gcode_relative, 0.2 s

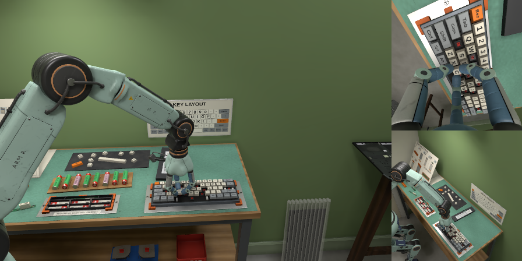R 361 -352 47, -1 1 -100, 80 -59 -1, 14, tips 0 -16 146, 12 7 146, -13 7 146. Base. Camera -372 -505 716, 86 11 -50, 14 -99 1

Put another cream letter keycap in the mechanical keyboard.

G91 G1 X0.0 Y0.0 Z0.0 A0.0 B0.0 C0.0 S0.1
M100 (index) 2.0 0.7 0.5
M100 (middle) -1.4 1.5 0.9
